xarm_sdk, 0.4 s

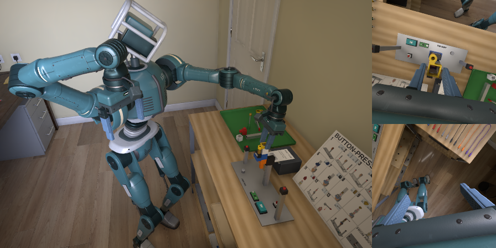R 328 -351 516, 0 0 -100, 0 -100 0, 110. L 610 104 261, -11 -15 -98, -72 70 -3, 35. Base. Camera 824 -741 916, -49 67 -56, 82 57 -4
right.set_servo_cartesian([328.3, -350.8, 516.4, 179.9, 0.0, 0.0])
right.set_gripper_position(850)
left.set_servo_cartesian([610.3, 104.4, 260.5, -178.4, -10.3, -134.6])
left.set_gripper_position(274)
base.move(0.0, 0.0, 0.0)

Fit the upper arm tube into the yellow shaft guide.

right.set_servo_cartesian([328.3, -350.9, 516.1, 180.0, 0.0, 0.0])
left.set_servo_cartesian([611.7, 105.8, 272.7, -178.5, -10.2, -134.6])
left.set_gripper_position(275)
base.move(0.1, 0.0, 0.0)
